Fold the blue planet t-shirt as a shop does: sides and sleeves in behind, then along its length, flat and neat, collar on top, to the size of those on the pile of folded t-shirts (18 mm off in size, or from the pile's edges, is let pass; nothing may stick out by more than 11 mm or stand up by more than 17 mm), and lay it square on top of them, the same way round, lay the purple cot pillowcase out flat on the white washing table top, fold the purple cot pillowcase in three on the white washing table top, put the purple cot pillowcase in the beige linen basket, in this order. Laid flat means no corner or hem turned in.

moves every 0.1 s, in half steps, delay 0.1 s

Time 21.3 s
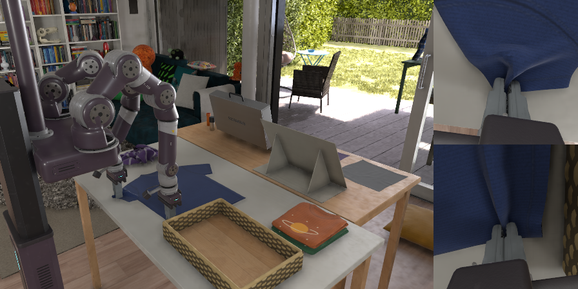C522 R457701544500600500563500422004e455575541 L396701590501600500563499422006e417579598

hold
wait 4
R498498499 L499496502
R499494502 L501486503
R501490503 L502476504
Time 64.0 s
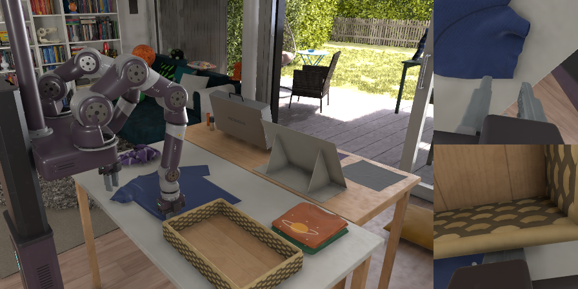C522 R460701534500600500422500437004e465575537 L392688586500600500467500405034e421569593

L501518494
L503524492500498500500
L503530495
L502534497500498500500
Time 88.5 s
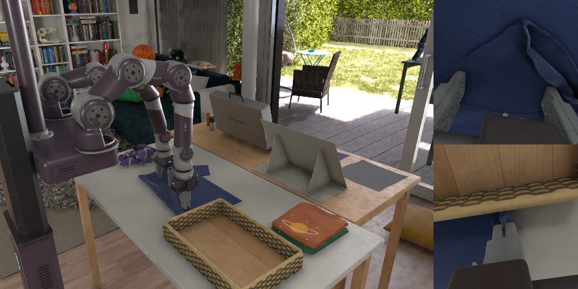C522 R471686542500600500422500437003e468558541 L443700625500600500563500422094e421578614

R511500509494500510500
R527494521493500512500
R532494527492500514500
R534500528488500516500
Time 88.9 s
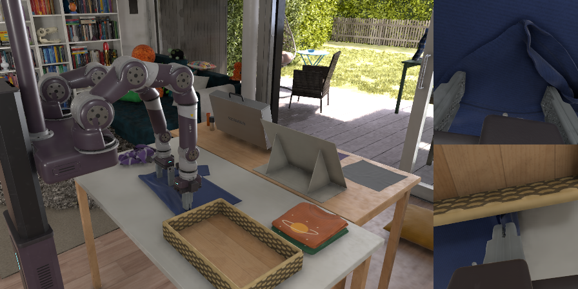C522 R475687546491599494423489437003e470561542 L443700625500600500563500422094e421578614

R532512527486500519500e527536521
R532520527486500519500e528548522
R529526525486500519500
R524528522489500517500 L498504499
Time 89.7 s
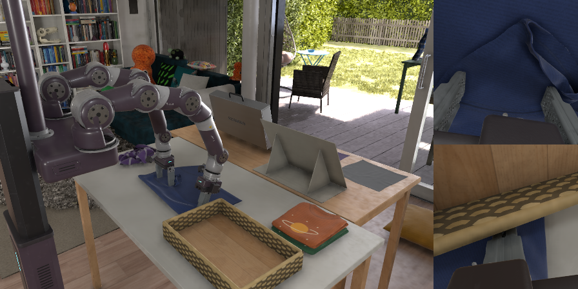C522 R486696555469593478428462442003e475582547 L443700625500600500563500422094e421578614

hold
hold
hold
R498500499500500500507
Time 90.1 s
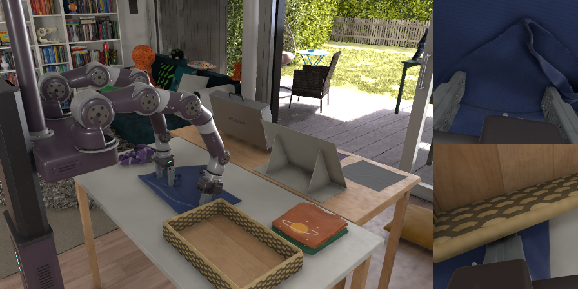C522 R487697555468592478429461442003e475585547 L443700625500600500563500422094e421578614

R500500500501500498500
R499498502502500497517
R499496502504500493500
R502496501506500490500
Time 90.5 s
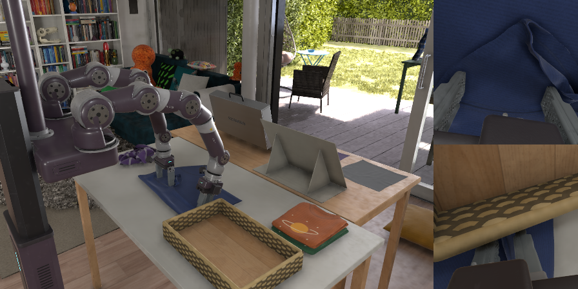C522 R487697556470593479428463441022e475585547 L443700625500600500563500422094e421578614

R504496505511500486500
R509498508513500482500
R512498510513500480500
R513498513513500480500
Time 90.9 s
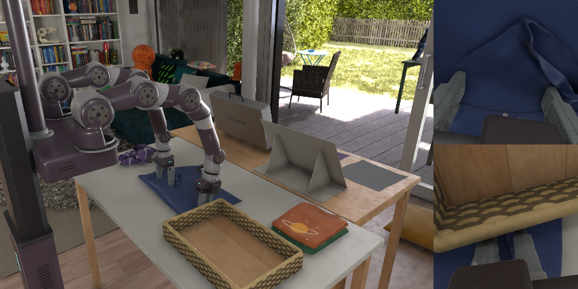C522 R489697557481597487424477439022e475579547 L443700625500600500563500422094e421578614

R513502513514500481500
R512508510514500481500
R509510508511500483500
R507512507508500486500
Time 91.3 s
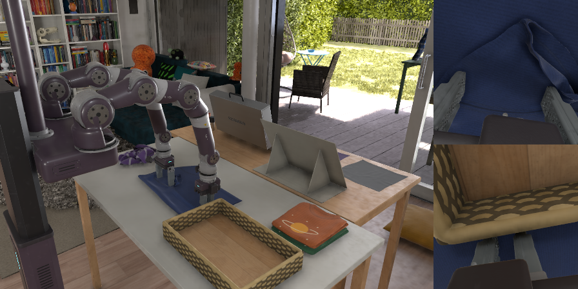C522 R492698559495600497422495437022e474576547 L443700625500600500563500422094e421578614

R504510505
R502508501
R500504500
hold
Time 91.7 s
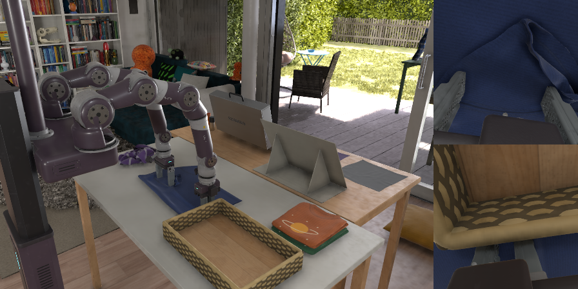C522 R493701560500600500422500437022e474578547 L443700625500600500563500422094e421578614

hold
R497488501 L498494499
R497478501 L498482499500500500497
R498468499 L498472499500502500500
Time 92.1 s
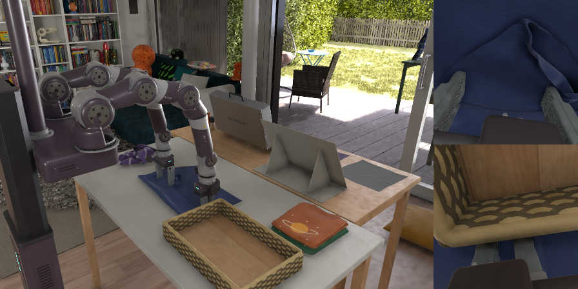C522 R493699560500600500422500437022e474575547 L443698625500600500563500422091e421576614

R498460499 L498466499500504500494
R497458501 L498468499500512500500
R497460501500500500503 L498472499500522500491
R494462501 L498476499500526500500
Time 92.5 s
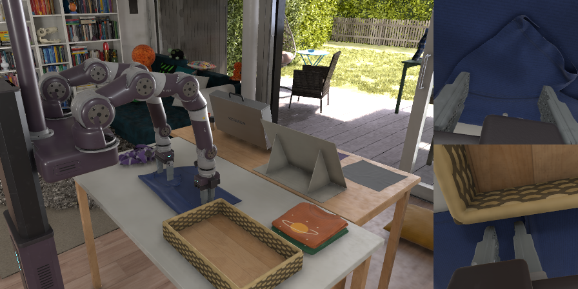C522 R493691561500600500422500437022e473569547 L443692625500600500557500418075e420571613

R493462503 L499478497500526500492
R491464506 L499482497500524500500
R490468508 L500484500500524500492
R490470508 L498486499498526499500
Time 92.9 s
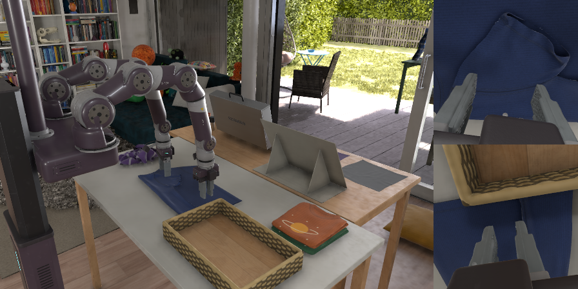C522 R492683562500600500422500437025e472561547 L443688625500600500540500408059e420567613

R489474510500500500503 L499488497498526499493
R487480509 L499490497500522500500
R489484507 L499492497500520500497
R491488506 L499496497500516500500
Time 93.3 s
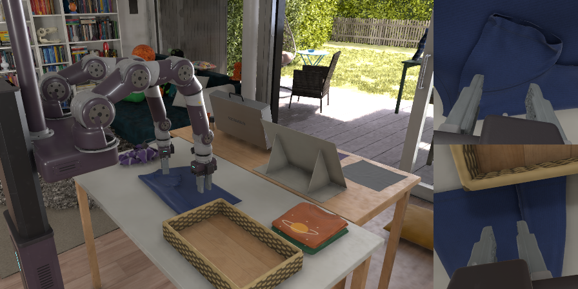C522 R489678564500600500422500437028e470556548 L443686625500600500523500403050e420565613

R493492507 L499498497500510500500
hold
L498498499500502500500
hold
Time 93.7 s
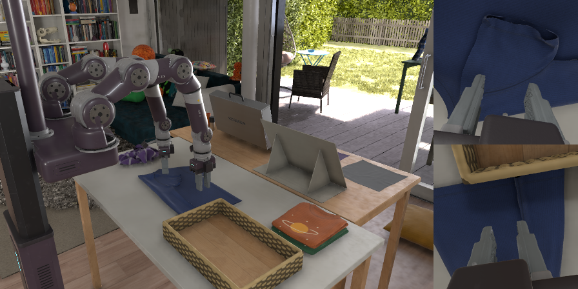C522 R489677565500600500422500437028e468555549 L443686624500600500516500401050e420564613

hold
L507504500500502500500
L514510500500504500503
R498498499 L520516498500506500500
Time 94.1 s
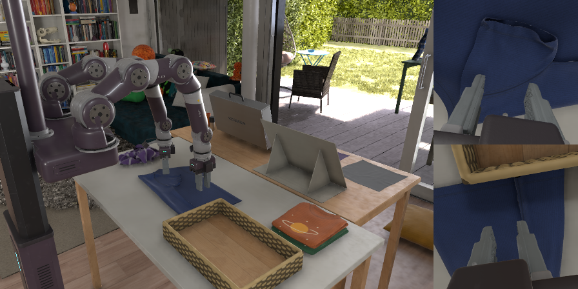C522 R489677565500600500422500437028e468555549 L445687624500600500514500401050e420565612

L524522499500508500500
L525530502501510498500
L522534499501508498500
L516534501
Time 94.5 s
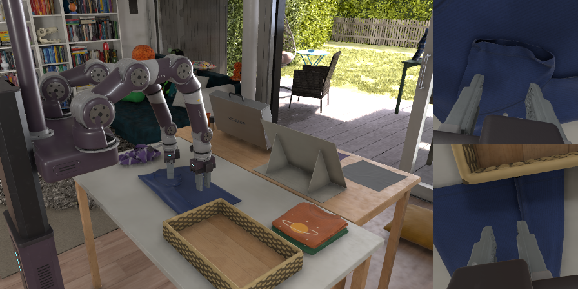C522 R489677565500600500422500437028e468555549 L450693625500600500508500400053e422572611

L512532500500502500503
L506528499
L500520500
L500510500501498498497
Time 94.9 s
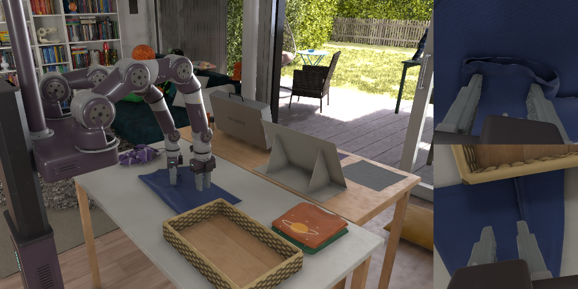C522 R489677565500600500422500437028e468555549 L453700625499600499507500400056e423582610

hold
hold
hold
hold
hold
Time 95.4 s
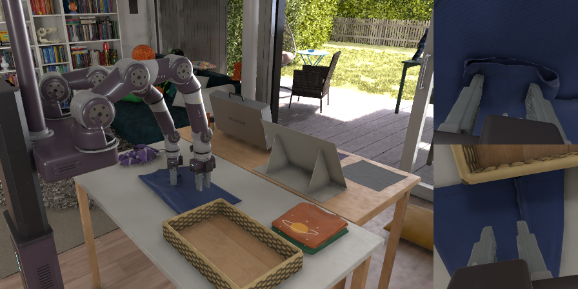C522 R489677565500600500422500437028e468555549 L453700625500600500507500400053e423582610

L497488501
L497472501
L498460499500504500500
L498450499500508500497
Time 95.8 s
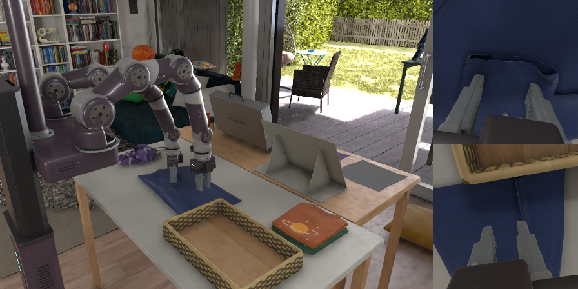C522 R489677565500600500422500437028e468555549 L453696625500600500507500400053e423579610

L497446501500518500500
L498448503498528499495
L497452508498532499500
L495454511499534502496
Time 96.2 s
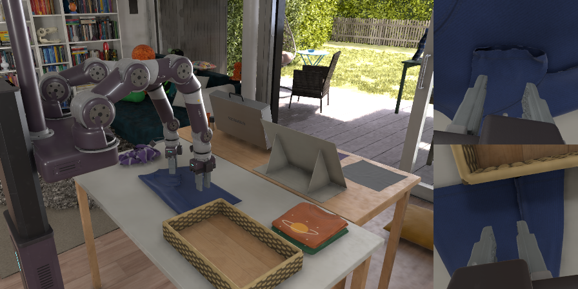C522 R489677565500600500422500437028e468555549 L453685625501600500491500400044e422568611

L494458513499534502500
L493460515500534500495
L491466518500532500500
L492472521500532500496
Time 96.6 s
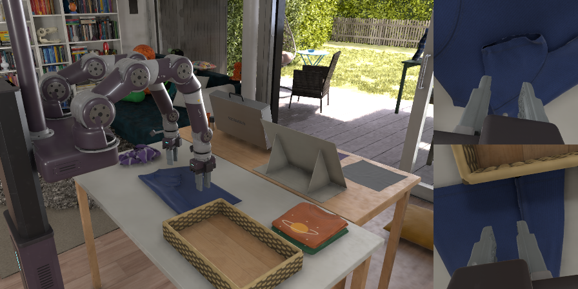C522 R489677565500600500422500437028e468555549 L452676629500600500465500406035e420560612

L492480521500530500500
L492484521500526500500
L492490516500522500500
L495496511500516500500
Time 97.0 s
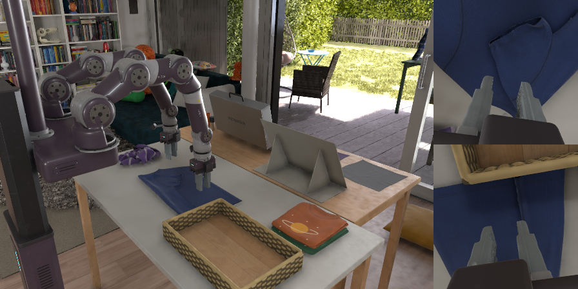C522 R489677565500600500422500437028e468555549 L450672633500600499446500416031e418557615

hold
L497498501
hold
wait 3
R498496499e498502499 Le498504499
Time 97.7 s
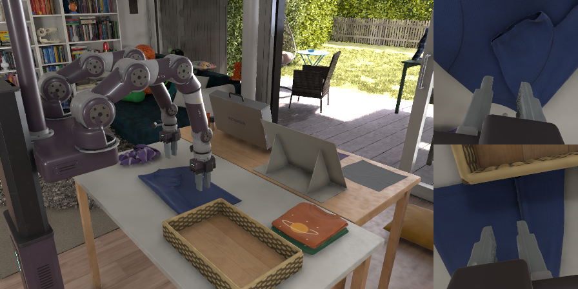C522 R489677565500600500422500437028e468555549 L450672634500600499442500419031e417557615

Re497502498 L500496500e497506498
Re496504495 Le495506497
Re494504494 Le495506497
Re494506494 Le495508497
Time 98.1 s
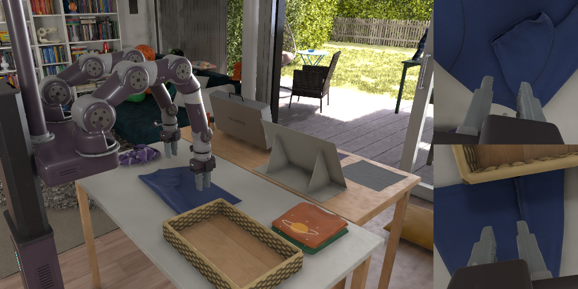C522 R488677565500600500422500437028e468555548 L450672635500600500442500419031e416557615

Re493506493 Le495508497
Re493506496 Le493510496
Re494508494 Le493510496
Re493508493 Le495510497
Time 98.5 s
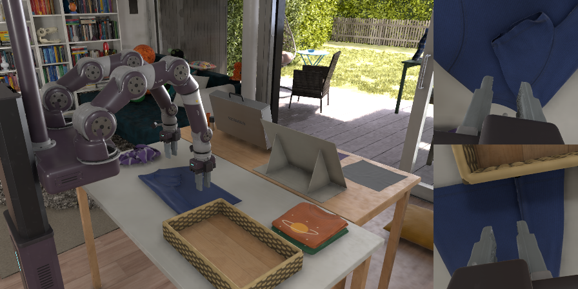C522 R488677565500600500422500437028e466556547 L450672635500600500442500419031e415558614

Re493508493 Le495510497
Re494508494 Le495510497
Re496508495 Le495510497
Re496508495 L498500499e495512497
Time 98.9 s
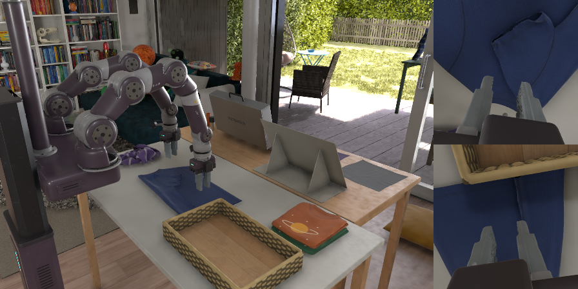C522 R488677565500600500422500437028e464557545 L450672634500600500442500419031e413560613

Re494508494 Le495512497
R498500499e494510494 Le495510497
R498500499e494510494 Le495510497
Re494510494 L498500499e495512497
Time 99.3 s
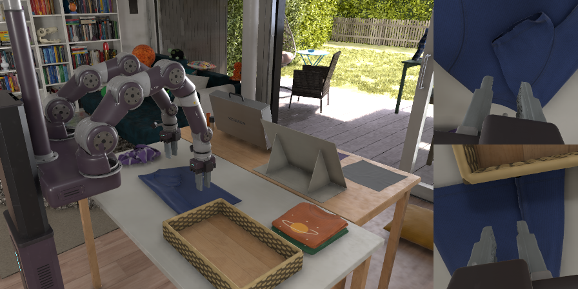C522 R489677565500600500422500437028e462558544 L450672634500600500442500419031e411561612

Re496508495 Le497510498
hold
hold
hold
hold
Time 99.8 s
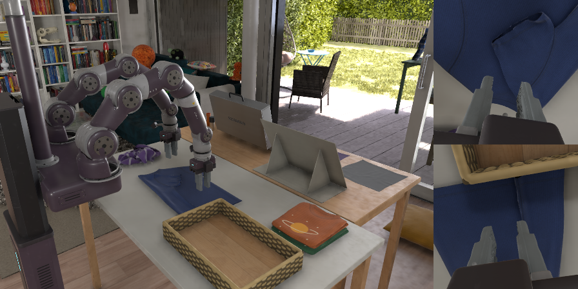C522 R489677565500600500422500437028e461559543 L450672634500600499442500419031e410563611

hold
B505500500
B518500500
B531500501
B540500501
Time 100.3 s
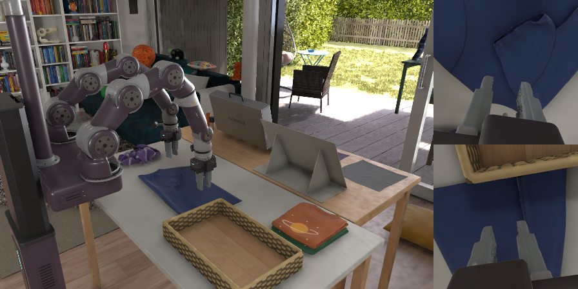C522 R490676566500600500422501437028e464559545 L451671636501600500442500419031e413563614

B542500501
B537500501
B526500501
hold
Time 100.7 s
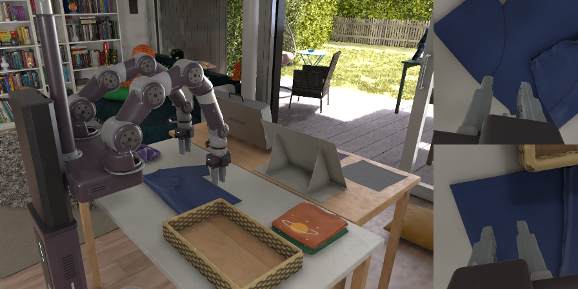C522 R506678579499600500422499437028e477559556 L466673648500600499442499419031e426563625

hold
hold
hold
hold
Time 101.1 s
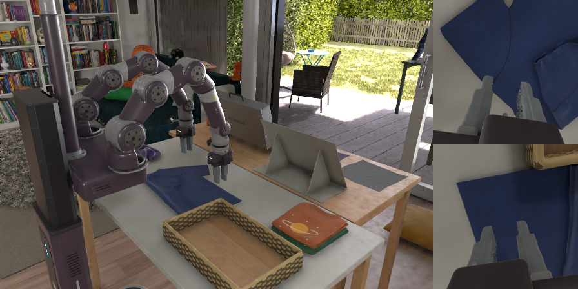C522 R506676579500600500423500437028e479559558 L467671649500600500442500419031e428562626

hold
hold
hold
hold
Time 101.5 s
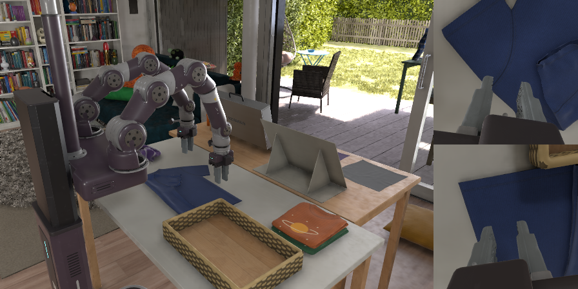C522 R507677580500600500423500437028e479559558 L468672650500600499442499419031e428563626

hold
L493500496500494500500
L488502490500488500506
L479502485500482500500
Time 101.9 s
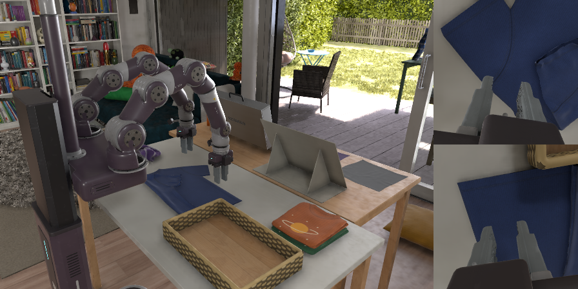C522 R506677580500600500422500437028e479559558 L467672649500600499444500417031e428562626

L472502480500476500507
L470506476500472500500
L467510474502470501506
L467510474502468501500
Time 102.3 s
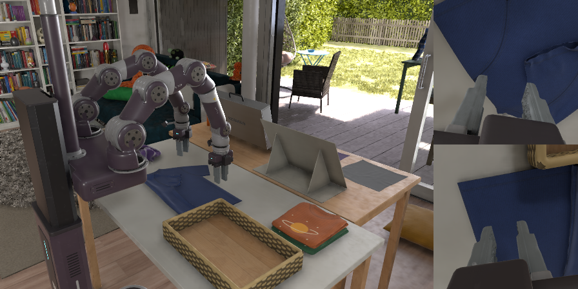C522 R506677580500600500423500437028e479559558 L462673645500600499459500409045e427560625

L467510474500468500507
L468512475500468500500
L468512475500468500506
L468512475499468502500
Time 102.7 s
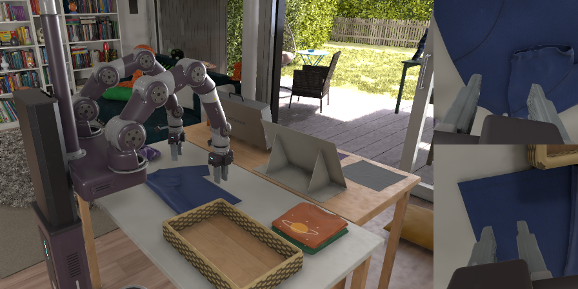C522 R506677580500600500423500437028e479559558 L455676640501600500483501402058e425558623

L468514475499468502506
L469514478500468500500
L469514478500468500506
L470514476500468500500
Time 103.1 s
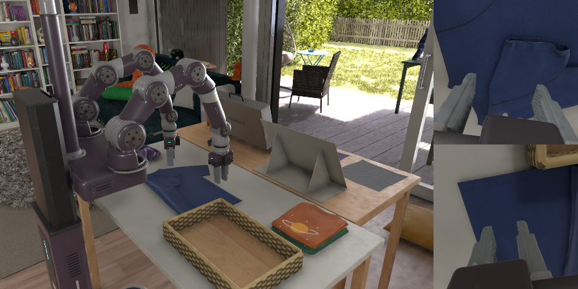C522 R506677580500600500423500437028e479559558 L448680634500600500508500400070e425558622

L468516475500468500506
L467518477500468500500
L467518477500468500506
L470520476500468500500
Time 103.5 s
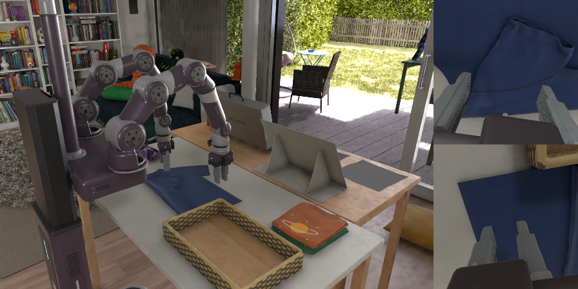C522 R506677580500600500423500437028e479559558 L441684629500600500532500405082e425560621

L472522478500468500505
L476526482500468500500
Re500502500 L481530486500470500500e522526507
L485536490500480500500e524534508
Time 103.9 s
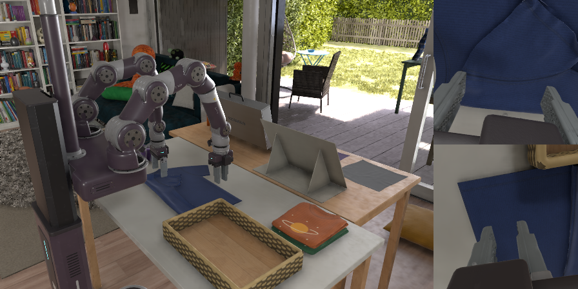C522 R506677580500600500423500437028e479559558 L436689625500600500555500417093e427564621

L490542494500492500500
L493538496
L495530497
L497516498
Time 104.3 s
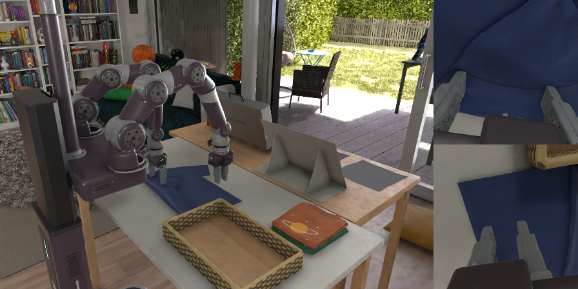C522 R506677580500600500423500437028e479559558 L434698623499600500563500422093e431572622

hold
hold
L497502498
L495500497
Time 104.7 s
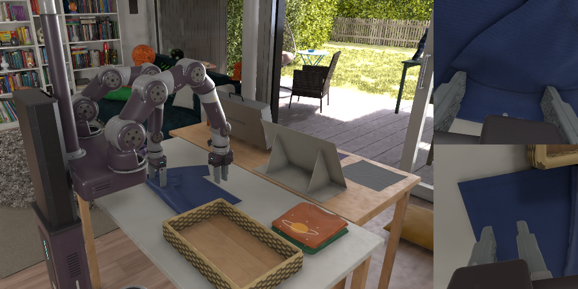C522 R506677580500600500423500437028e479560558 L433700623500600500563500422093e432574623

L493500496500498500500
L492500495
L490500494500498500500
L488500493
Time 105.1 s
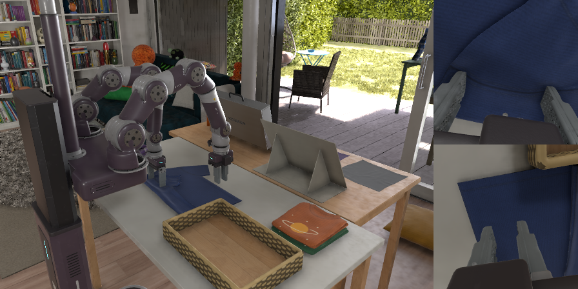C522 R506677580500600500423500437028e479560558 L432700623500600500564500423093e432574622

L487500494
L489500495500498500500
L490500494
L490500494
